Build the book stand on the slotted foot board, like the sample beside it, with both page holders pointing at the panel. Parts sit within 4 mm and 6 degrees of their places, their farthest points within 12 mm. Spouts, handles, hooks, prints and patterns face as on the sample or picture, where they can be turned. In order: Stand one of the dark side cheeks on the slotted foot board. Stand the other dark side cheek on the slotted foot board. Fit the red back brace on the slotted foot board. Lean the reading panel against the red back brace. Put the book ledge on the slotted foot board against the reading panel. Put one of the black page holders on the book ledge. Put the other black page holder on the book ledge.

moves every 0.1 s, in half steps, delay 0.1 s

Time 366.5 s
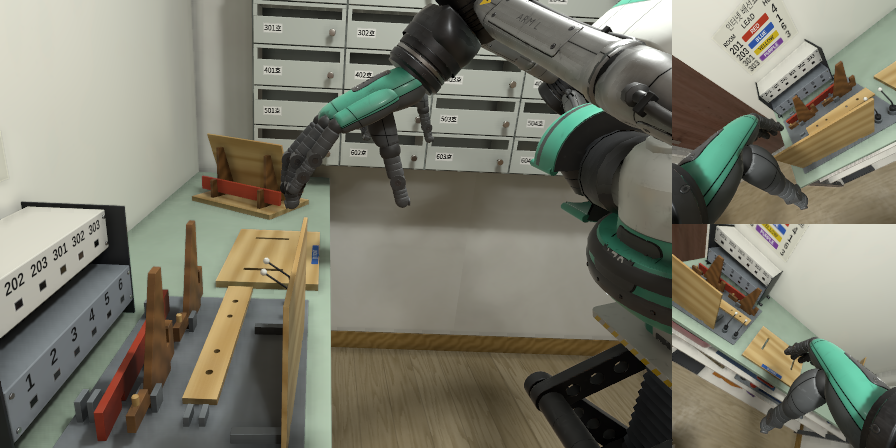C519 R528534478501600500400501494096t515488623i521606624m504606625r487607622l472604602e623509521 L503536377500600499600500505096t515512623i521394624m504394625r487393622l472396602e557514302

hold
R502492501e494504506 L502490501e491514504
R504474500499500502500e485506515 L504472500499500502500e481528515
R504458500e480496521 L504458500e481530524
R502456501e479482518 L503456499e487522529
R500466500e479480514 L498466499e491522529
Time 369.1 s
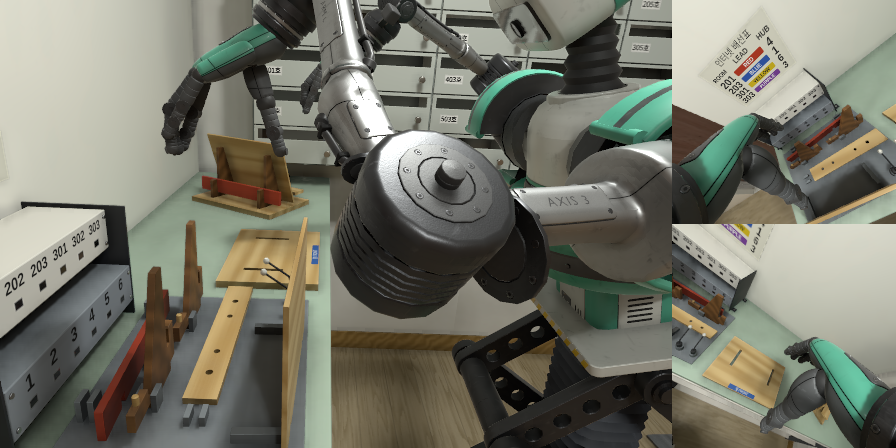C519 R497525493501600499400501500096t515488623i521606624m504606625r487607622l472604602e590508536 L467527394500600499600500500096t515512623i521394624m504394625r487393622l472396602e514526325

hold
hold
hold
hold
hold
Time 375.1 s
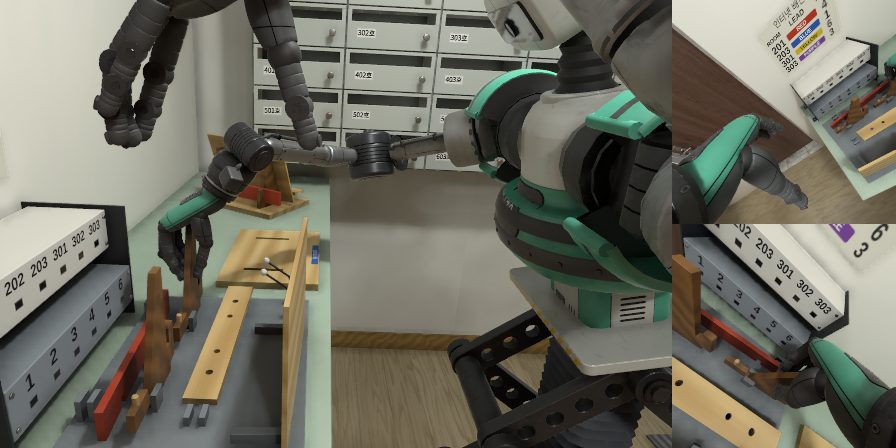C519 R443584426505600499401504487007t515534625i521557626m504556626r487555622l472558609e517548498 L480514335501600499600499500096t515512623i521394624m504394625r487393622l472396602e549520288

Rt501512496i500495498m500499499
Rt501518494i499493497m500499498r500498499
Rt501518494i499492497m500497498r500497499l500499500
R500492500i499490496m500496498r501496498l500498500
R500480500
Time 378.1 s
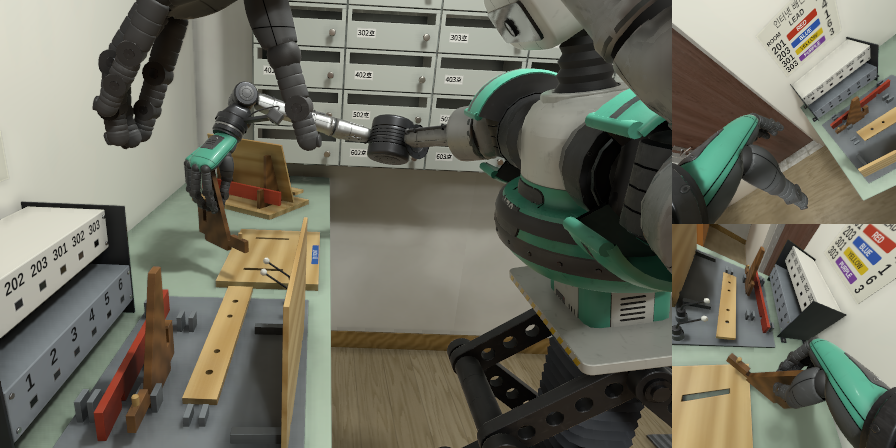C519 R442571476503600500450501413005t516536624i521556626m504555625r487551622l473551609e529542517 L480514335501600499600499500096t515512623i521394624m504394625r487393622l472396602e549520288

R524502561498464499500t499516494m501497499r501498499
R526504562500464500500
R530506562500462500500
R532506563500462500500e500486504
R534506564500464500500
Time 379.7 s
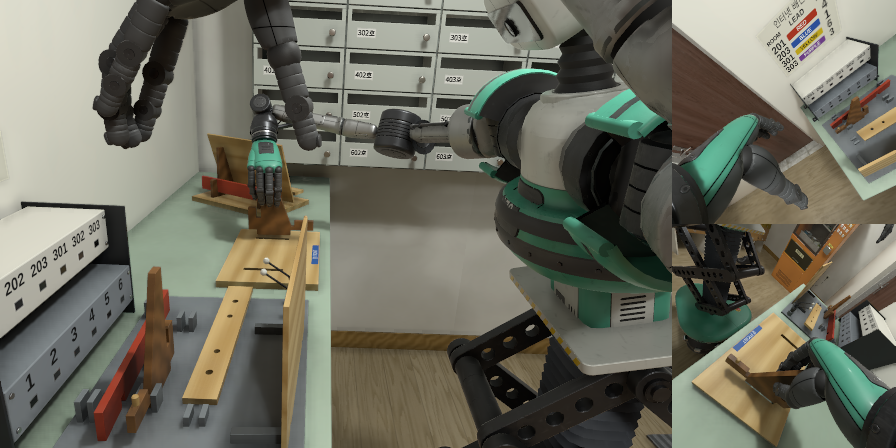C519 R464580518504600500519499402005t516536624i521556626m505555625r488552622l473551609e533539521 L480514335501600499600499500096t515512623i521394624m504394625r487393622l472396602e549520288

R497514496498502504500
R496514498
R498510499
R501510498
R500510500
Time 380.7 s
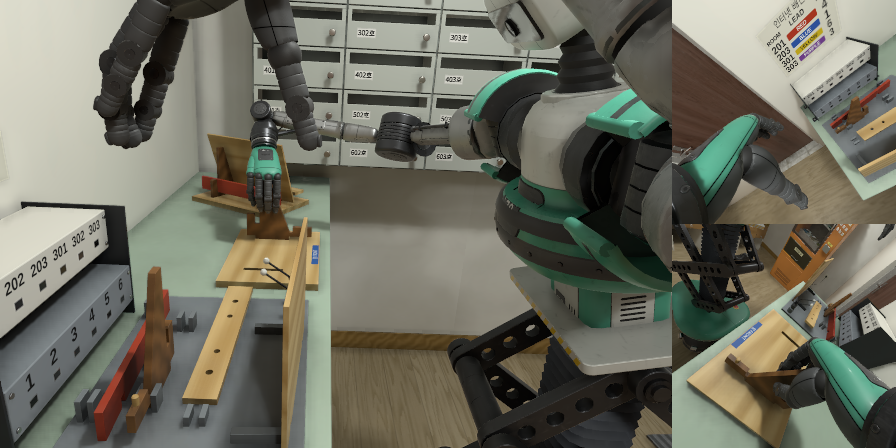C519 R464584517502600499518498402005t516536624i521556626m505555625r488552622l473551609e533540521 L480514335501600499600499500096t515512623i521394624m504394625r487393622l472396602e549520288

R501516503499500502500t502535483i498478490m500491496r500495497
R499518502t502536482i498478489
R500518500498500499500
R500520500498500499500
R499524502498500499500
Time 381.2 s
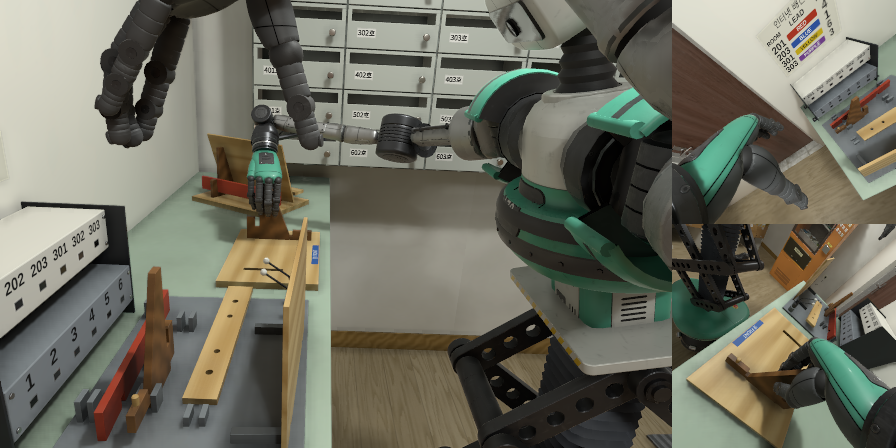C519 R464586517501600498518498402003t515537624i519556625m504554625r487552621l473551609e534541521 L480514335501600499600499500096t515512623i521394624m504394625r487393622l472396602e549520288

R499524502t505536481i500479490m501491495r501496498
hold
hold
hold
R501520503498500499500
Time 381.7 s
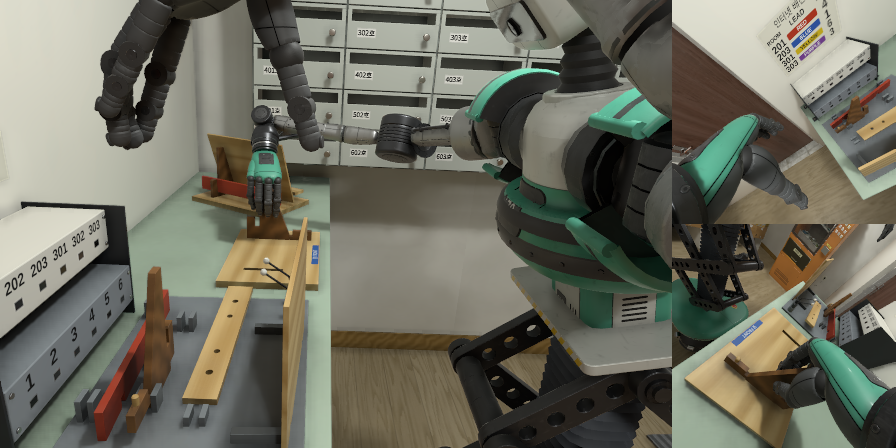C519 R463586517501600497518497402003t517537624i523556626m505554625r487552621l473551609e533541521 L480514334501600499600499500096t515512623i521394624m504394625r487393622l472396602e549520288

R500516504494500499500
R499514506
R500510504495500497500
R499510502
hold
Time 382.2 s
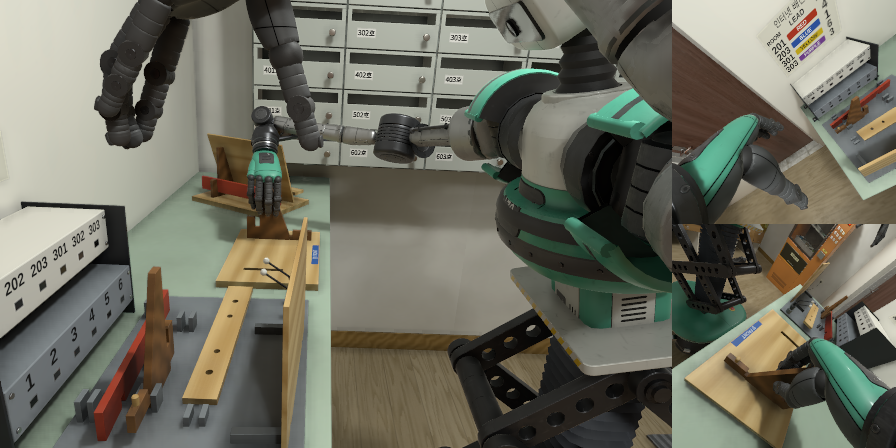C519 R463586518501600493518493402003t517537624i523556626m505555625r487552621l473551609e532541520 L480514335501600499600499500096t515512623i521394624m504394625r487393622l472396602e549520288

hold
R499506502t501519493i498489496m500495498r501498499
R497502501t501500500i500499500m500499500r500499500
R498502499500500500500t500499500i500501500m500501500r500501500l500501500
Rt500499500i500501500m500501500r500502500l500502500
Rt499499499i500502499m500502499r500503500l500503500
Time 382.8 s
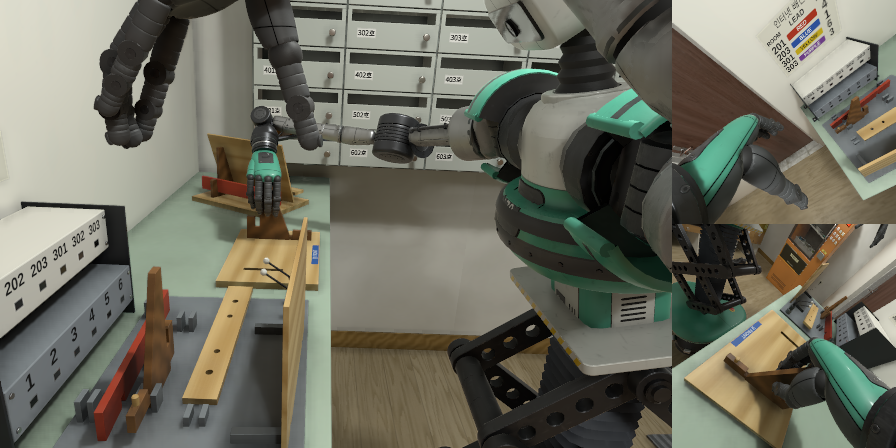C519 R463586518501600493518493402007t518535624i523558626m505556625r487553622l473551609e532541520 L480514335501600499600499500096t515512623i521394624m504394625r487393622l472396602e549520288

R500498500t499498500i500502500m500503500r500503500l500504500
R500484500t498492500i500509499m500509500r500508500l500511500
R500466500t498491500i499508500m500509500r500509500l500515500
R500450500t499494500m499507500r500510500
R500440500t499498500i499502500e497472505
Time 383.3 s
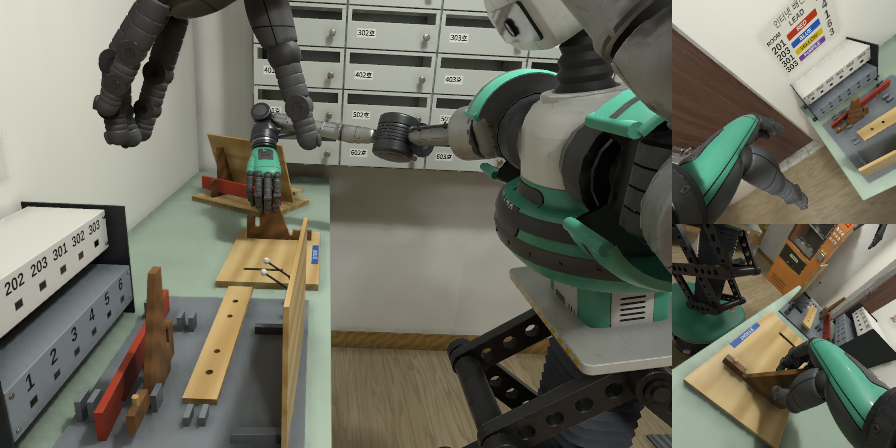C519 R463583518501600493518493402022t516528624i522566625m505564625r487562621l472563609e532540520 L480514335501600499600499500096t515512623i521394624m504394625r487393622l472396602e549520288

R500428500l500502500
R502420501
R503430499
R501450498e497470501
R500474500e499476502
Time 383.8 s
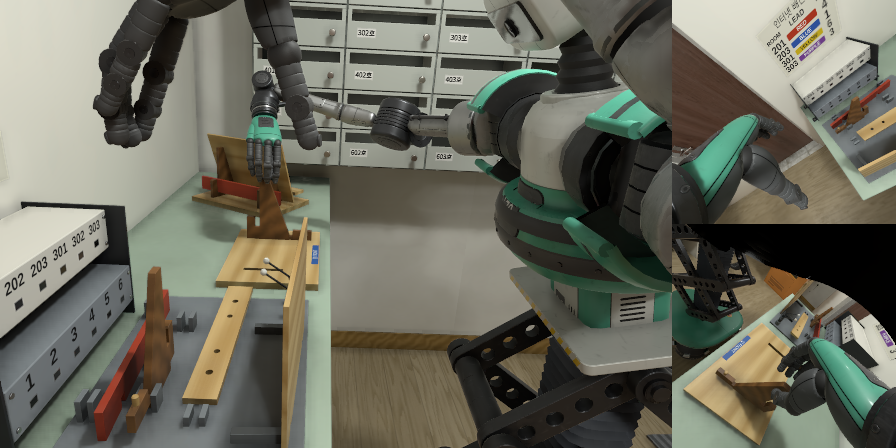C519 R463564518501600493518493402026t515526624i521568625m504567625r487568621l472569609e531533521 L480514335501600499600499500096t515512623i521394624m504394625r487393622l472396602e549520288

hold
hold
hold
R498494478 L519502494
R494488456500504500500 L540504490
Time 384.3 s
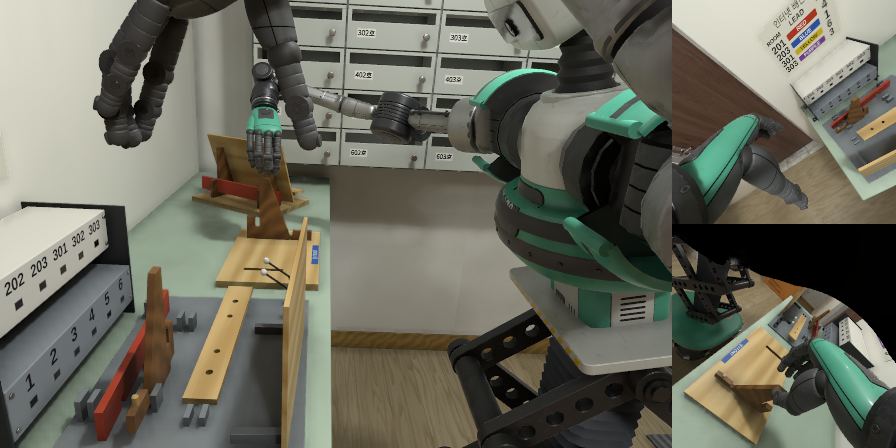C519 R463561518501600493518493402026t515526624i521568625m504567625r487568621l472569609e531530521 L480514335501600499600499500096t515512623i521394624m504394625r487393622l472396602e549520288

R491486427500512500500 L555506482
R488486407502520501500 L562508481
R489490399502528501500 L564508482
R489492399502536501500e521510516 L564508482
R488494400500540500500e517502514 L564508482
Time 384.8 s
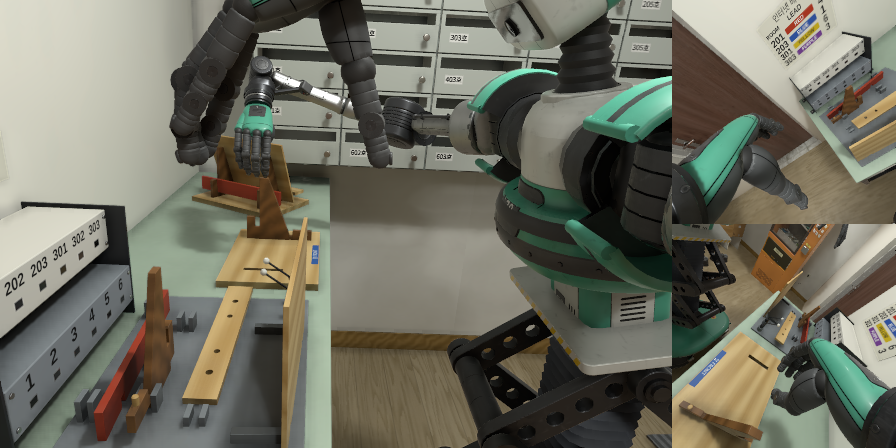C519 R460558498501600495505495400026t515526624i521568625m504567625r487568621l472569609e534533524 L494516331501600499600499501096t515512623i521394624m504394625r487393622l472396602e565520283

R487494402500540500500 L564508482
R487494402502540501500 L564508482
R487496402502540501500 L562508481
R487496402502538501500 L554506484
R487496402501538498500 L543504487e556510510
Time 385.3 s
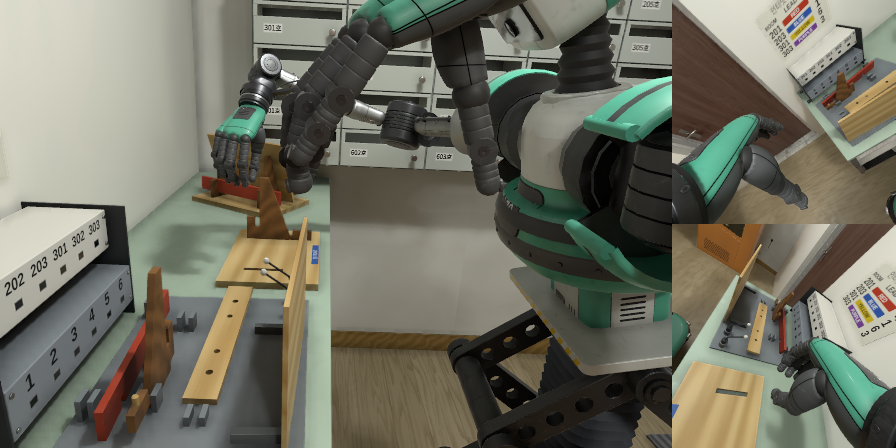C519 R457557469500600497466497406026t515526624i521568625m504567625r487568621l472569609e535535524 L512518326501600499600499500096t515512623i521394624m504394625r487393622l472396602e593519284

R486496404501540498500 L524504493
R486498404502540501500
R486498404502538501500e463490467
R487498402501538498500
R487496402501538498500
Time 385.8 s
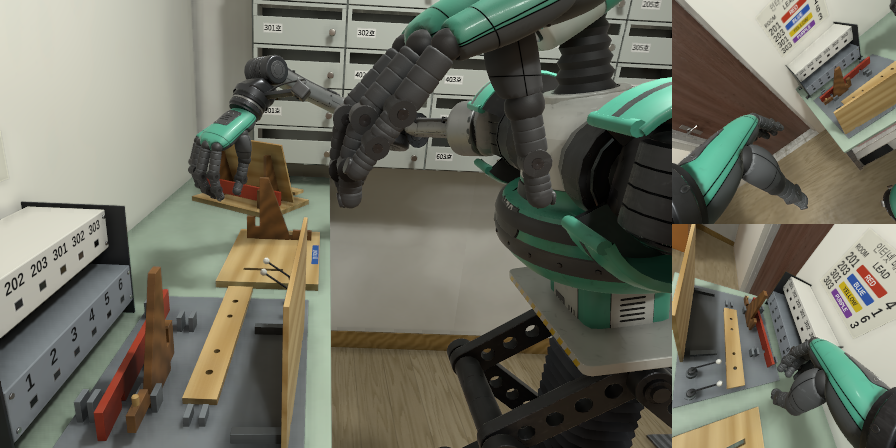C519 R454556446500600499438499422026t515526624i521568625m504567625r487568621l472569609e528534518 L517519324501600499600499500096t515512623i521394624m504394625r487393622l472396602e597520285

R489500403500540500500
R488500405502540501500
R488500405501538498500 L500498500
R487500402501538498500e454480416
R488500400501538498500
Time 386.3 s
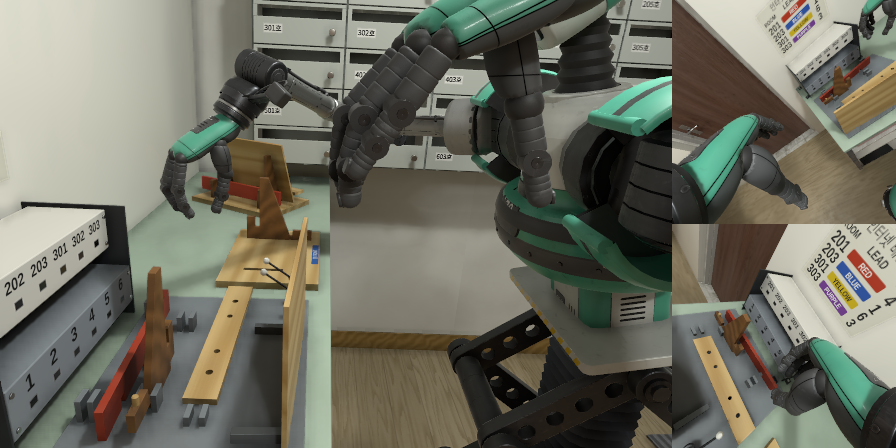C519 R451556420502600500414502448026t515526624i521568625m504567625r487568621l472569609e515532501 L517519324501600499600499500096t515512623i521394624m504394625r487393622l472396602e597520284

R488500400501538498500
R488502400501538498500
R489504399500532500500
R490508401500524500500
R492508423500514500500e496484414
